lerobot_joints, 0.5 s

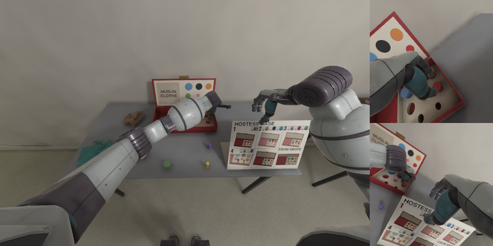R joints 28 53 -3 134 45 -97 38, 541 -346 333, 3 0 -100, 100 -6 3, 59, tips 21 18 153, 30 98 155, 5 98 155. L joints 63 4 -64 73 19 -74 53, 778 -183 95, -1 0 -100, -99 12 1, 36, tips 21 -30 153, 30 -86 155, 5 -86 155. Torso joints 553. Base. Head 0 48. Camera 128 0 732, 67 0 -74, 0 -100 0
{"right_j1.pos": 27.8, "right_j2.pos": 53.1, "right_j3.pos": -2.7, "right_j4.pos": 133.9, "right_j5.pos": 45.2, "right_j6.pos": -97.3, "right_j7.pos": 38.0, "right_grip.pos": 50, "right_thumb_x.pos": 21.0, "right_thumb_y.pos": 18.0, "right_thumb_z.pos": 153.5, "right_index_x.pos": 30.0, "right_index_y.pos": 97.6, "right_index_z.pos": 154.6, "right_middle_x.pos": 5.4, "right_middle_y.pos": 98.0, "right_middle_z.pos": 154.7, "left_j1.pos": 63.3, "left_j2.pos": 3.9, "left_j3.pos": -64.4, "left_j4.pos": 72.9, "left_j5.pos": 19.1, "left_j6.pos": -73.7, "left_j7.pos": 53.3, "left_grip.pos": 30, "left_thumb_x.pos": 21.1, "left_thumb_y.pos": -29.7, "left_thumb_z.pos": 153.3, "left_index_x.pos": 30.2, "left_index_y.pos": -86.3, "left_index_z.pos": 155.0, "left_middle_x.pos": 5.5, "left_middle_y.pos": -86.4, "left_middle_z.pos": 154.8, "t1.pos": 553.4, "forward.pos": 0.0, "left.pos": 0.0, "turn_left.pos": 0.0, "pan.pos": 0.0, "tilt.pos": 47.9}

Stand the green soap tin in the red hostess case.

{"right_j1.pos": 27.8, "right_j2.pos": 53.1, "right_j3.pos": -2.7, "right_j4.pos": 133.9, "right_j5.pos": 45.2, "right_j6.pos": -97.3, "right_j7.pos": 38.0, "right_grip.pos": 50, "right_thumb_x.pos": 20.9, "right_thumb_y.pos": 18.1, "right_thumb_z.pos": 153.5, "right_index_x.pos": 29.9, "right_index_y.pos": 98.0, "right_index_z.pos": 154.5, "right_middle_x.pos": 5.4, "right_middle_y.pos": 98.1, "right_middle_z.pos": 154.6, "left_j1.pos": 60.8, "left_j2.pos": 10.3, "left_j3.pos": -63.9, "left_j4.pos": 85.0, "left_j5.pos": 20.4, "left_j6.pos": -76.9, "left_j7.pos": 51.7, "left_grip.pos": 55, "left_thumb_x.pos": 21.0, "left_thumb_y.pos": -13.4, "left_thumb_z.pos": 153.3, "left_index_x.pos": 30.2, "left_index_y.pos": -102.1, "left_index_z.pos": 155.1, "left_middle_x.pos": 5.5, "left_middle_y.pos": -102.2, "left_middle_z.pos": 154.9, "t1.pos": 553.4, "forward.pos": -0.1, "left.pos": -0.1, "turn_left.pos": 0.0, "pan.pos": 0.1, "tilt.pos": 47.9}
